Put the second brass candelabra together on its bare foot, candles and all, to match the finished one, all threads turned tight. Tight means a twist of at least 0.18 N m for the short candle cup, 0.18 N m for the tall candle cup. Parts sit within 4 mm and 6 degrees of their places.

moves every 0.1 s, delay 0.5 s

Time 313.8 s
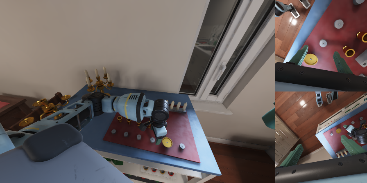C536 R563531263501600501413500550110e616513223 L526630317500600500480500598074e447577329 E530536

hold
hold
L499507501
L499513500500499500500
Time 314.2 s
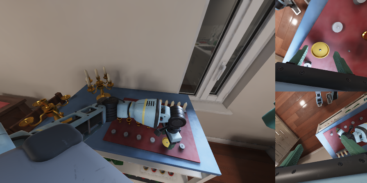C536 R563531263501600501413500550110e616513223 L542637315500600500482500598074e464580324 E530536

L499515500
L500512500
L500507500
hold
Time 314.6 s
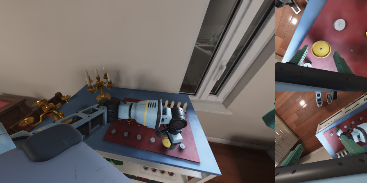C536 R563531263501600501413500550110e616513223 L543639315501600500482500598074e466581324 E530536

hold
L500500500500500500460
L500500500499500500460
L500500500500500500460
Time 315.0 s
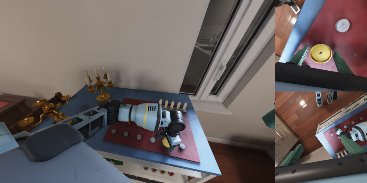C536 R563531263501600501413500550110e616513223 L543645315500600500481500598074e466583322 E530536

L500500500500500500460
L500500500500500500490
L500500500500500500490
L500500500500500500490
hold
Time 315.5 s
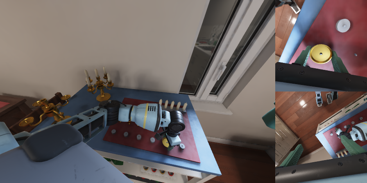C536 R563531263501600501413500550110e616513223 L543645315501600500481500598057e466584322 E530536

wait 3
L500488500
L497477501
L486474503
L473478505500499500500
L461481508500498500500e463490514
L453484509500498501500e456490513
